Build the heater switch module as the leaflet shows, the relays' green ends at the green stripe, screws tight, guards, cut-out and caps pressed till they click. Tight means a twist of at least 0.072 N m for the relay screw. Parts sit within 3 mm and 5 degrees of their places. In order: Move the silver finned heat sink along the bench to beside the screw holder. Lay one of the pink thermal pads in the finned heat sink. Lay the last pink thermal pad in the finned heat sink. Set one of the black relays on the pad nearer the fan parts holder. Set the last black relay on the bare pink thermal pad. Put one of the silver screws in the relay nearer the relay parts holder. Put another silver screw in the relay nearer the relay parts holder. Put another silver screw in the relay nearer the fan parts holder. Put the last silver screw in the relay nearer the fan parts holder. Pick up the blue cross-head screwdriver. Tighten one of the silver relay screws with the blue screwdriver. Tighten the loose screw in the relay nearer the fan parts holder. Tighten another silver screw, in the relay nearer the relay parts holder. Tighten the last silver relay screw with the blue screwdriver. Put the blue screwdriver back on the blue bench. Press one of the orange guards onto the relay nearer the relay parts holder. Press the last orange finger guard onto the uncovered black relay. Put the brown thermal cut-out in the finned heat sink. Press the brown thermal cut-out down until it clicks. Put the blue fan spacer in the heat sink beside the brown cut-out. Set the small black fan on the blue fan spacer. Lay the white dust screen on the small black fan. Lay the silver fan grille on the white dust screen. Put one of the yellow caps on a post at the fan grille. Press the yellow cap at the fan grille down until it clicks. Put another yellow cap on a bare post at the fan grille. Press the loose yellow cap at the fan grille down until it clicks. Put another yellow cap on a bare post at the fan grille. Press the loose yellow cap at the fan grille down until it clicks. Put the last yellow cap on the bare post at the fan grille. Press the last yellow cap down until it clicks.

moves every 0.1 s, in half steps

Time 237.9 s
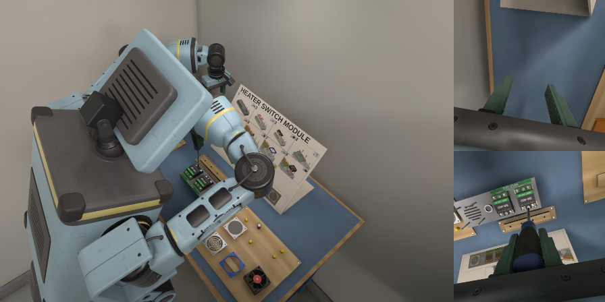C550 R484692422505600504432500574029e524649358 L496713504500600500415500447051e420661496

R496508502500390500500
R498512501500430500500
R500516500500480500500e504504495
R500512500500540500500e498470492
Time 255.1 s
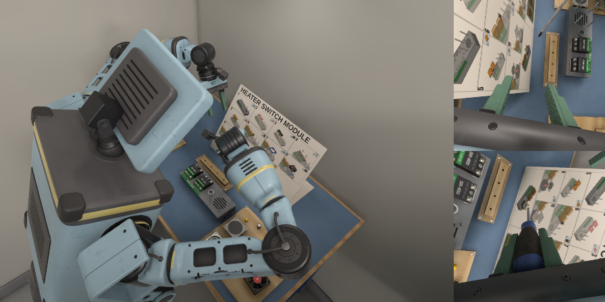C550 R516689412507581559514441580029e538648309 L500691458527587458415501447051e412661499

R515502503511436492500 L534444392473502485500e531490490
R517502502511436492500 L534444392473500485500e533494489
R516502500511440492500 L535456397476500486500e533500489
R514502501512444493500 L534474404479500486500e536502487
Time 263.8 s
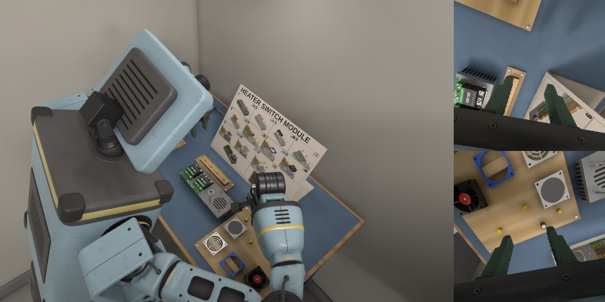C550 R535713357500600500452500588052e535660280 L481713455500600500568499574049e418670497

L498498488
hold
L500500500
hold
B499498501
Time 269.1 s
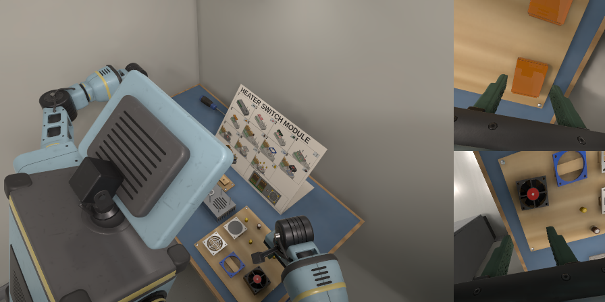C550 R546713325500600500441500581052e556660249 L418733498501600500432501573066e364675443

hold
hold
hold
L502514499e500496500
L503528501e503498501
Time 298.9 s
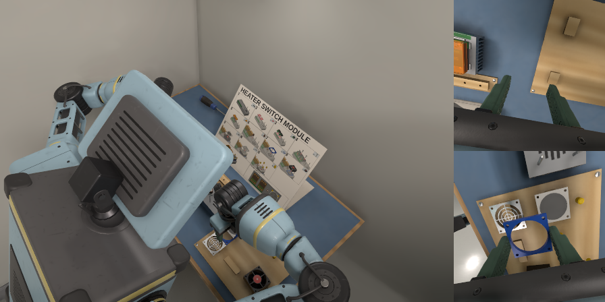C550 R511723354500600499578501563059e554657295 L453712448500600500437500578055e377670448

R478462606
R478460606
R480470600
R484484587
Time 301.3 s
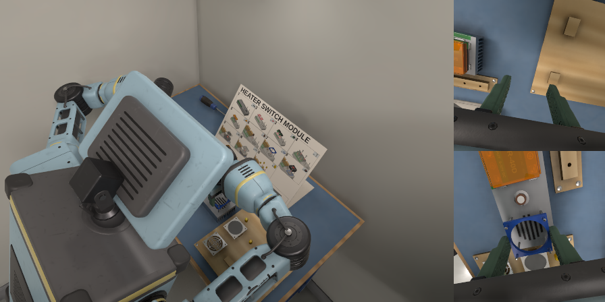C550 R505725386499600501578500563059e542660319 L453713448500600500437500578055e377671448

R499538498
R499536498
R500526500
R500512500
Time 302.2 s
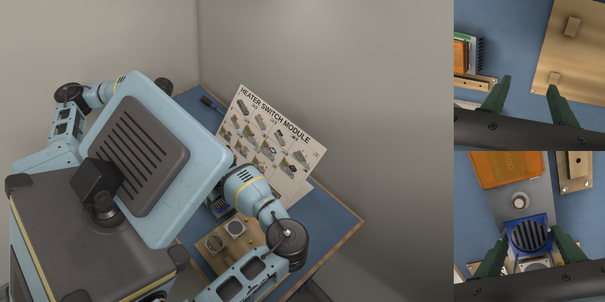C550 R505732386499600500578500563068e542664320 L453713448500600500437500578055e377671448

R500486500
R500468500
R502440499
R505420493
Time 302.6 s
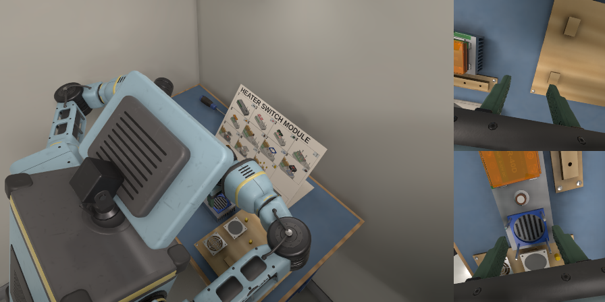C550 R505722386499600501578500563068e543660319 L453713448500600500437500578055e377671448

R519436460500502500500
R534466424500504500500
R546494404500504500500e548490410
R549510398498504501507e545496403
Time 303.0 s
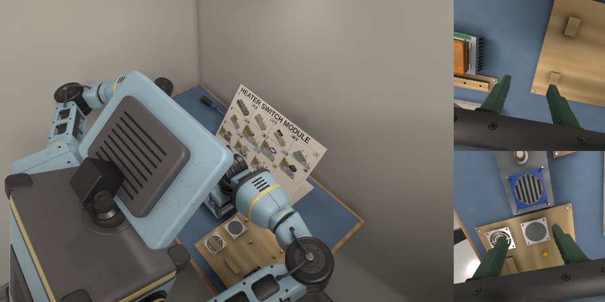C550 R512716369500600501579500561068e550655305 L453713447500600500437500578055e377671448

R548516396498506501500
R548516396
R548518396497504499500
R549516398497504499500
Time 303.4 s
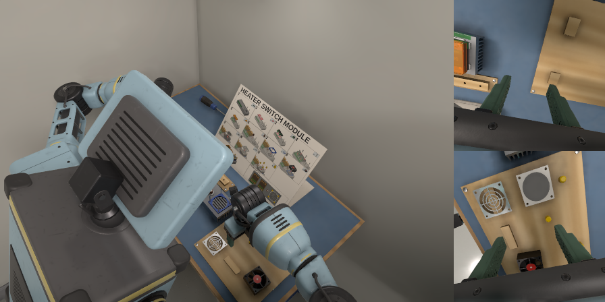C550 R523720346500600500581500558075e558657281 L453713448500600500437500578055e377671448

R549516398499504498500e509510379
R547516399499506498500e498508380
R543522408
R536532423498502501500
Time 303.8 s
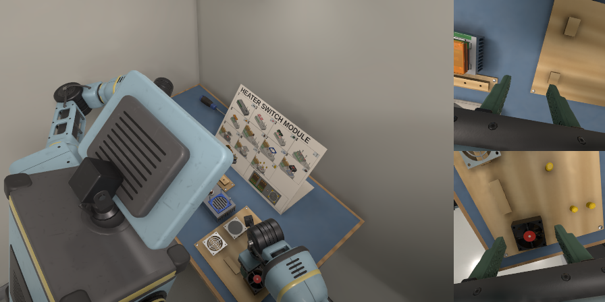C550 R532723327500600501583500556075e558660256 L453712448500600500437500578055e377670448

R520536457498502501500
R507532487
R500518500
hold
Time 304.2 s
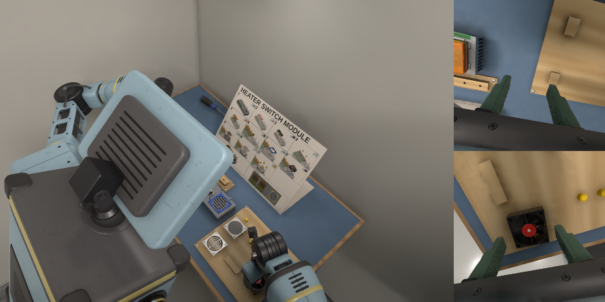C550 R534730322500600500583500555075e557664249 L453713448500600500437500578055e377671448

hold
R500516500
R500534500
R498540501
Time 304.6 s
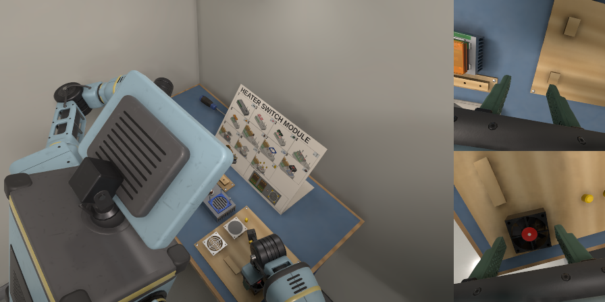C550 R534734322500600500583500555075e557666250 L453713448500600500437500578055e377671448

R500536500
R500522500
hold
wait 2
R500500500500500500460
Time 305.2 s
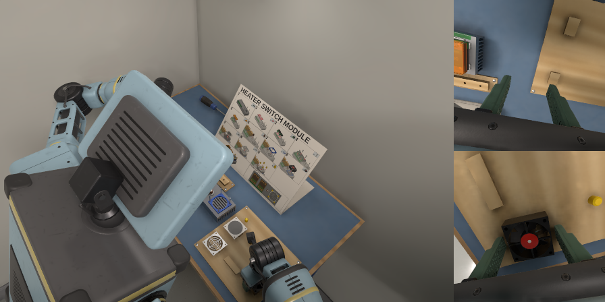C550 R534738322500600500583500555075e557668250 L453713448500600500437500578055e377671448

R500500500500500500460
R500500500500500500460
R500500500500500500460
R500500500500500500490
R500500500500500500490
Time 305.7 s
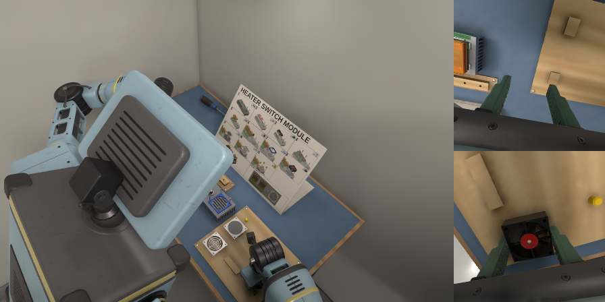C550 R534738322500600500583500555059e557668250 L453713448500600500437500578055e377671448

R500492500500500500490
R498478501
R492462518e503476519
R479450548500498500500e510466552
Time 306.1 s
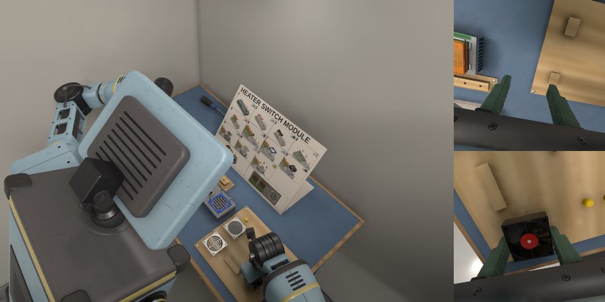C550 R533734323500600500584500555059e558666252 L453713447500600500437500578055e377671448

R466448576500496500500e511468590
R457456592498496501500e507474613
R453462601500496500500e499474619
R451464607500496500500e490476619
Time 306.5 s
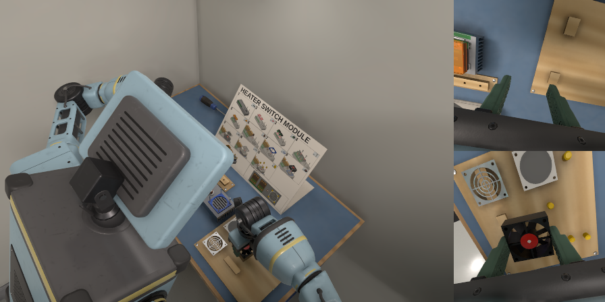C550 R524723345500600499582500558059e559659274 L453712448500600500437500578055e377671448

R450466605500496500500e478478622
R452466604500496500500e473480608
R454466603502496499500e464482604
R454464603502496499500e456484602
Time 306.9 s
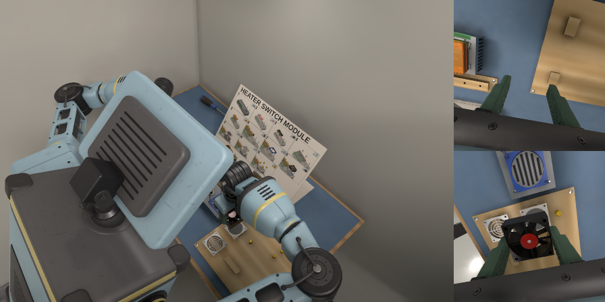C550 R513715368500600499580501560059e553655299 L453712448500600500437500578055e377671448

R455468600500496500500e450486596
R456476595501496502500e449490585
R466492571503496501500
R483516535
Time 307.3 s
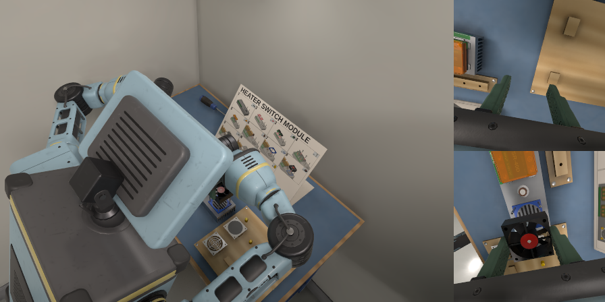C550 R504712386500600499578501563059e542653318 L452713448500600500437500578055e377671448

R497522511
R503514501500500500500
hold
hold
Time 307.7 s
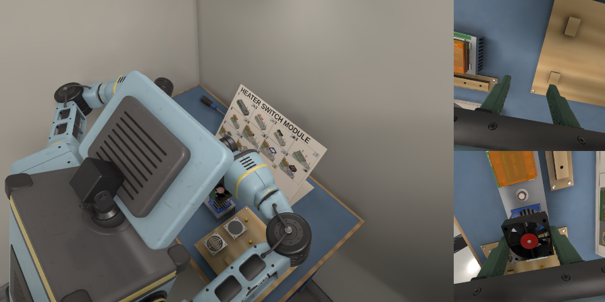C550 R505714386500600499578501563059e541655319 L453713448500600500437500578055e377671448

R499506498
R499512498
R499514498
R498512501502500499500
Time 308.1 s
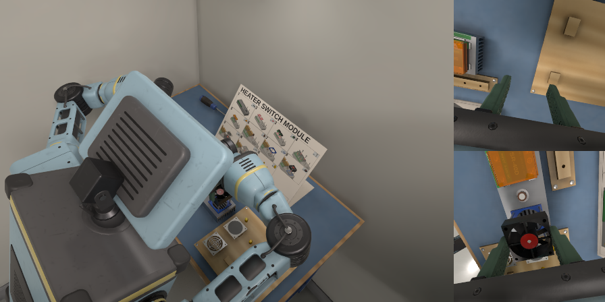C550 R504717386500600499578501563059e542656319 L453713448500600500437500578055e377671448

R498512501
R499512498
R499512498
R500512500
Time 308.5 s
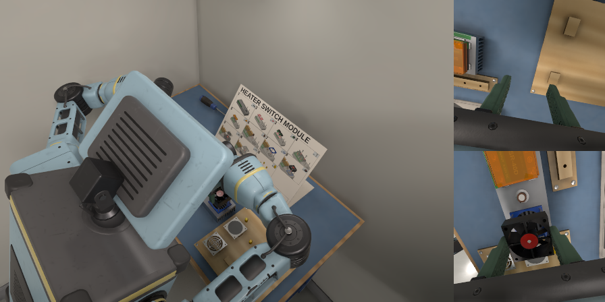C550 R504719386500600500578500563059e542657319 L453713448500600500437500578055e377671448

hold
hold
hold
R500514500
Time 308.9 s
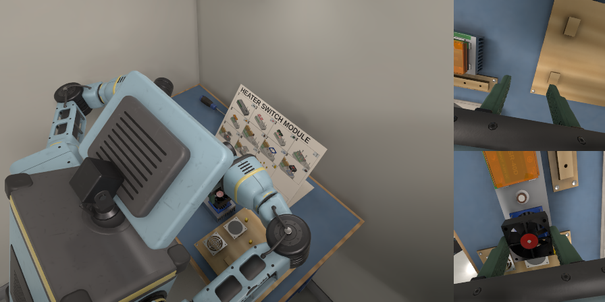C550 R504720386500600500578500563059e542658320 L453713448500600500437500578055e377671448

R499530498
R499538498
R499536498
R499522498
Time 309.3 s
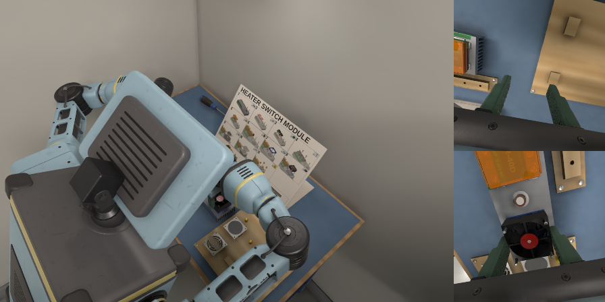C550 R505728386500600500578500562059e542661320 L453713448500600500437500578055e377671448

R499508498501500502510
R499500498501500502509
hold
hold
R501498502
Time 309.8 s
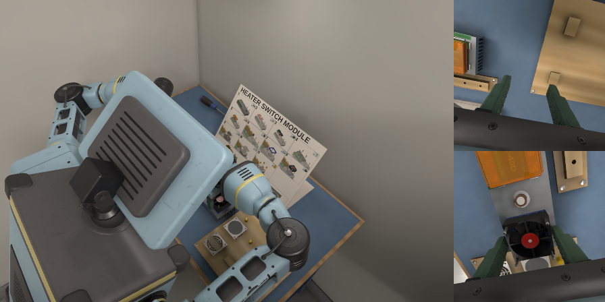C550 R504728386500600500578500563068e543662320 L453713448500600500437500578055e377671448

R501484502
R501464497
R510440485
R522430470
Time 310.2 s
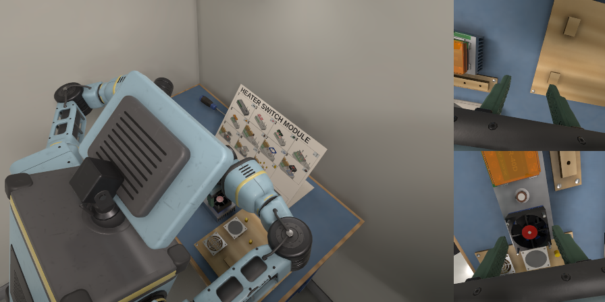C550 R505720385500600500578500562068e543658318 L452713448500600500437500578055e377671448

R541466438499498498500
R557514416497496499497e545500420
R553554423498498501500e544520421
R539574442
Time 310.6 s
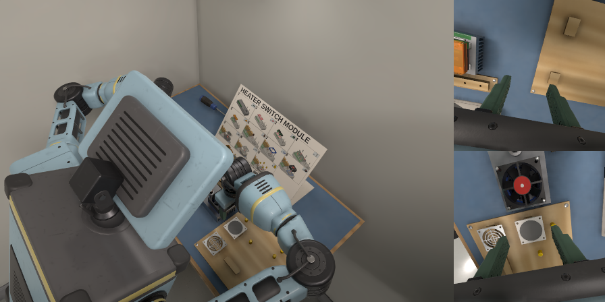C550 R516721370500600500577500564065e552657302 L453712447500600500437500578055e377671448

R518566470
R504544491
R500524500
R500508500500498500500
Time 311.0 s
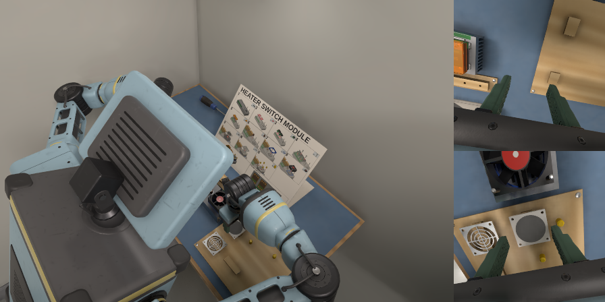C550 R518731366500600500577500564065e554663299 L452713448500600500437500578055e377671448

hold
hold
R503514501
R503528501500502500500
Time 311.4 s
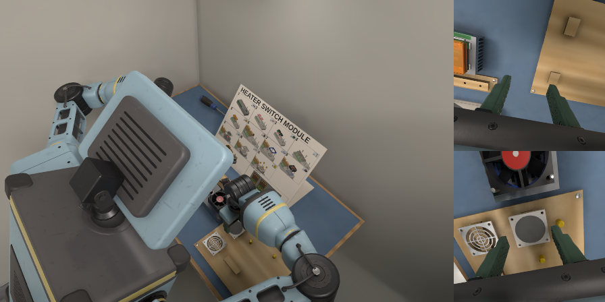C550 R518732366500600500577500564065e554664299 L453712448500600500437500578055e377671448

R502534499
R502530499
R500520500
hold
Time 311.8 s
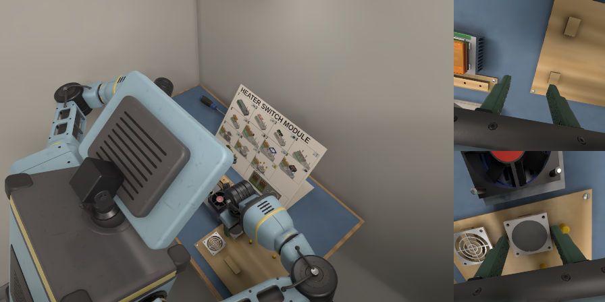C550 R518739365500600500577500564065e554668300 L453713448500600500437500578055e377671448

hold
hold
R500498500500500500460
R500500500500500500460
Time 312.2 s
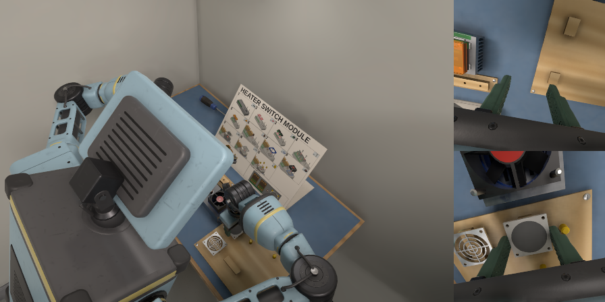C550 R518739366500600500577500564059e554667300 L453713448500600500437500578055e377671448

R500500500500500500490
R500500500500500500490
R500492500500500500490
R500482500
R500460500
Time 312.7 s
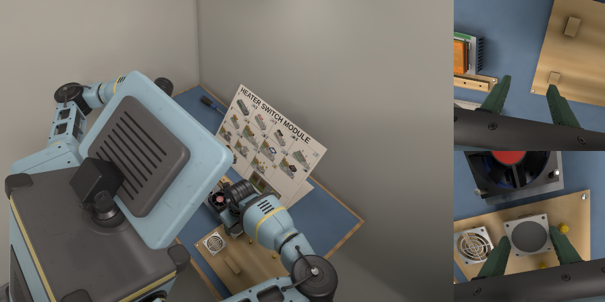C550 R518737366500600500577500564059e554667299 L453713448500600500437500578055e377671448

R501434502
R492420514e492452507
R477416533
R462424555497502499500
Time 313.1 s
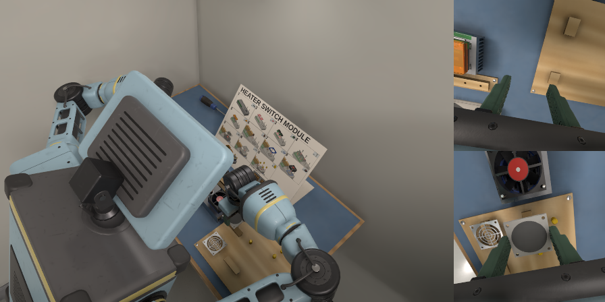C550 R516721369500600500577500564059e552658302 L453712447500600500437500578055e377671448

R452438570
R452464570499502498500
R457496563
R471520543500502500500
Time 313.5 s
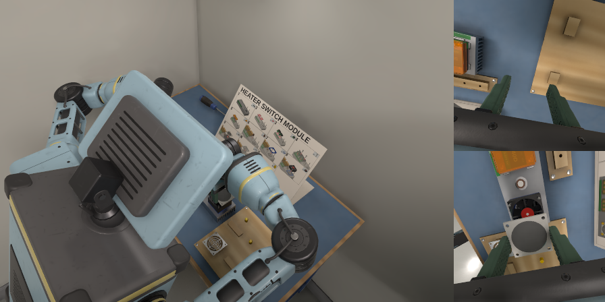C550 R507712382500600499578501563059e543654317 L452713448500600500437500578055e377671448

R488528520
R497522504
hold
hold
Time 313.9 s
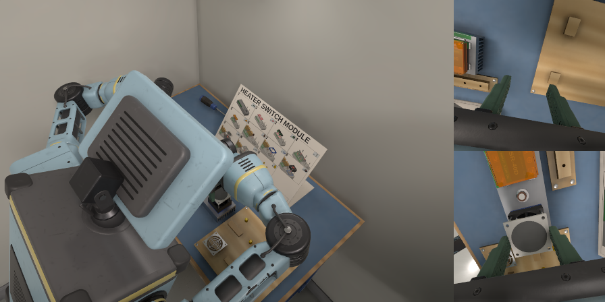C550 R504717386500600498578501562059e541656320 L453713448500600500437500578055e377671448

hold
R500506500
R500512500503500501500
R500514500
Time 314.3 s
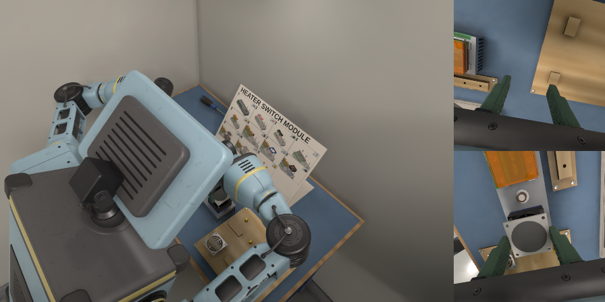C550 R504718386500600500578500562059e542657320 L453713448500600500437500578055e377671448

R500514500
R500512500
R500512500
R500512500
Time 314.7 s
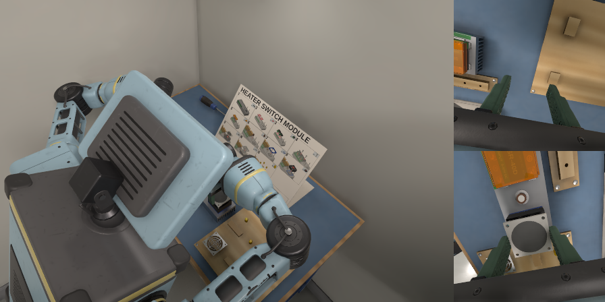C550 R504721386500600500578500562059e542659320 L453713448500600500437500578055e377671448

R500512500
hold
hold
hold
R499506498
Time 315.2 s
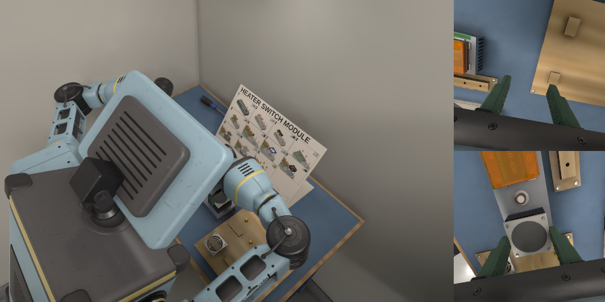C550 R504722386500600500578500562059e542660320 L453713448500600500437500578055e377671448

R499512498
hold
R500504500501500502510
R500500500501500502509
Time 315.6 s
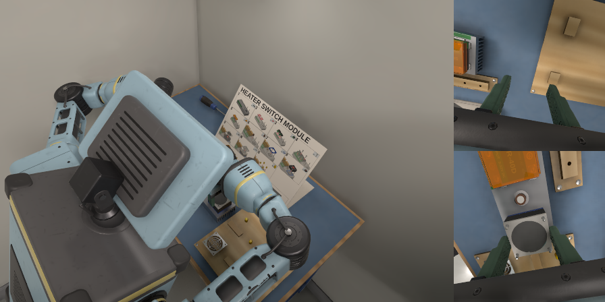C550 R504724386500600500578500562065e542661320 L453713448500600500437500578055e377671448

R500500500500500500500
hold
R500498500e498492501
R500486500e499486498
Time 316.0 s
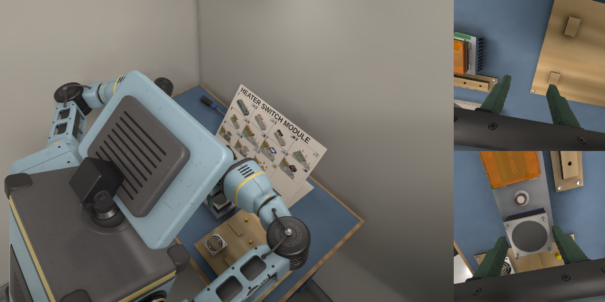C550 R504724386500600500578500562068e542660320 L453713448500600500437500578055e377671448

R501470497e500480496
R498454480
R497448456
R494474426500498500500
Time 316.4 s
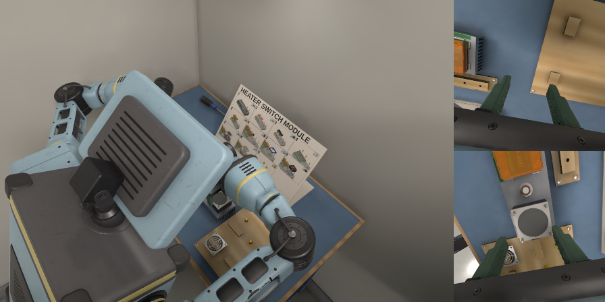C550 R504717383500600500578500562068e544654316 L453713448500600500437500578055e377671448

R491510405500498500507
R490528394498498501500
R490534394498498501500
R491548414
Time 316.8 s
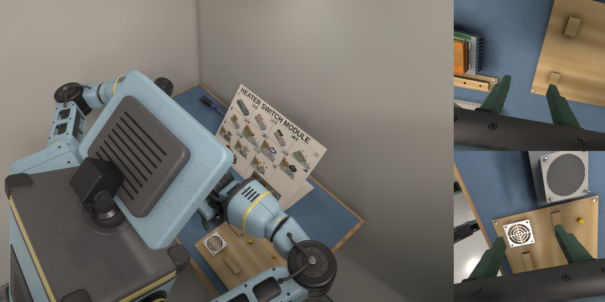C550 R502719359500600500577500563075e552655302 L453713448500600500437500578055e377671448

R492562440e516526471
R495556471
R499538489500498500500
R499518498
